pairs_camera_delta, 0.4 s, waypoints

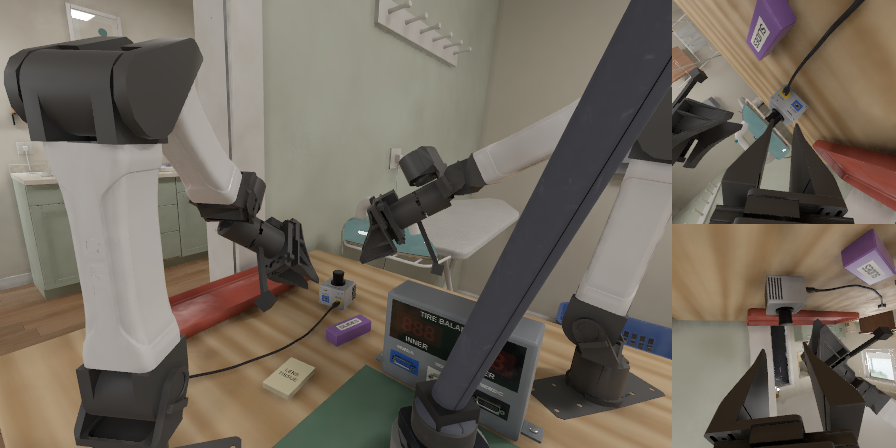R 64 63 677, -84 44 30, -16 32 -93, 48. L -53 113 635, 65 45 61, -75 46 47, 27. Camera 342, 4 -97 -25

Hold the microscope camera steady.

R: position x=-6 y=+7 z=+2 grip=+1 | L: position x=+6 y=+4 z=+1 rotation rx=+0.4 ry=+0.0 rz=+0.2 grip=-3
